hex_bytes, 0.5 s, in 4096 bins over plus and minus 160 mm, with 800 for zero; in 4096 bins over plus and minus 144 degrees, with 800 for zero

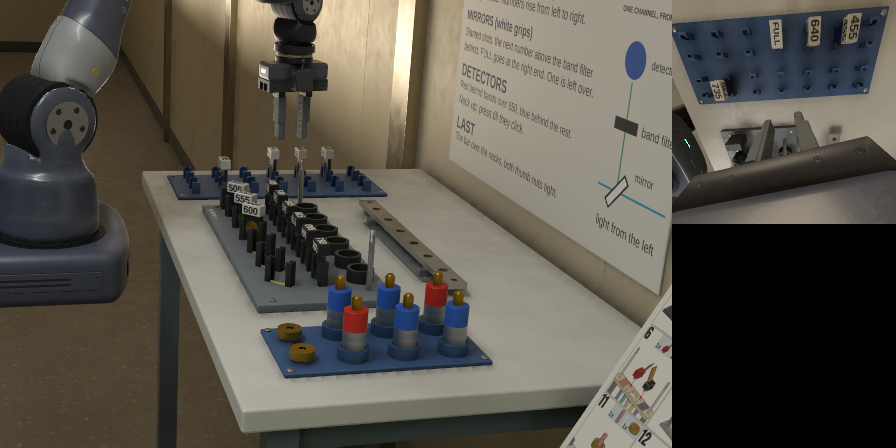R -54 383 1784, 1 100 0, 87 0 49, 31. Base. Camera 505, 2 29 96, 100 -6 0

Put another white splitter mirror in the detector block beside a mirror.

C22B018A58047FC8A2B81800800800
